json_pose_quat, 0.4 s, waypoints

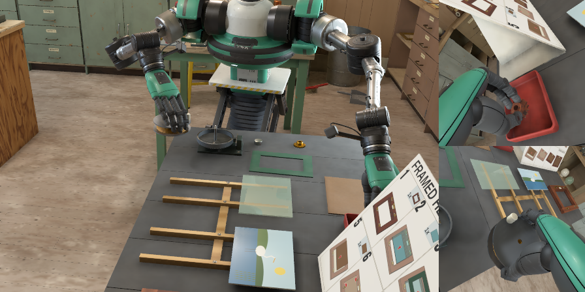R 571 -96 133, -2 -2 -100, 64 77 -3, 92, tips 9 19 127, 21 126 111, 3 126 114, -13 123 111, -29 118 91. L 740 457 51, 13 4 -99, -93 -34 -13, 11, tips 15 -33 124, 24 -61 126, 6 -58 125, -10 -42 56, -22 -42 51. Base. Camera 1649 353 644, -86 -24 -45, -28 96 3
{"right": {"position": [0.571, -0.096, 0.133], "rotation": [0.006, -0.338, -0.941, 0.014], "gripper": 0.092, "thumb": [0.009, 0.019, 0.127], "index": [0.021, 0.126, 0.111], "middle": [0.003, 0.126, 0.114], "ring": [-0.013, 0.123, 0.111], "little": [-0.029, 0.118, 0.091]}, "left": {"position": [0.740, 0.457, 0.051], "rotation": [0.051, -0.817, 0.573, -0.041], "gripper": 0.011, "thumb": [0.015, -0.033, 0.124], "index": [0.024, -0.061, 0.126], "middle": [0.006, -0.058, 0.125], "ring": [-0.010, -0.042, 0.056], "little": [-0.022, -0.042, 0.051]}, "base": [0.000, 0.000, 0.000]}

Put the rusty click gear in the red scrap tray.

{"right": {"gripper": 0.077, "thumb": [0.010, 0.035, 0.125], "index": [0.021, 0.120, 0.115], "middle": [0.004, 0.122, 0.116], "ring": [-0.013, 0.122, 0.111]}, "left": {"position": [0.743, 0.455, 0.047], "rotation": [0.052, -0.817, 0.573, -0.041], "gripper": 0.000, "thumb": [0.016, -0.045, 0.120], "index": [0.023, -0.053, 0.122], "middle": [0.005, -0.054, 0.122], "ring": [-0.011, -0.042, 0.057], "little": [-0.021, -0.041, 0.052]}}
